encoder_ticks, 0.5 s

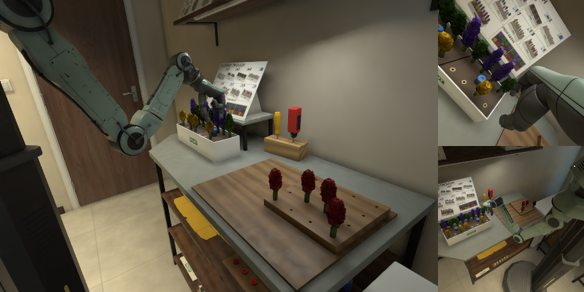R joints 25 21 115 -13 -99 -2, 572 -276 210, -10 -15 -98, 84 -54 0, 35, tips 20 19 149, 20 93 150, 8 53 85, -13 49 77. Torso joints 693. Base. Camera -368 -574 446, 89 27 -35, 27 -96 -8
2337,2283,3360,1901,918,2020,35,20,19,149,20,93,150,8,53,85,-13,49,77,693,0,0,2048

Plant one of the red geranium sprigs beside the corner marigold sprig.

2569,2228,3419,2074,921,1887,35,20,19,149,20,93,150,8,52,89,-13,49,79,693,0,0,2048
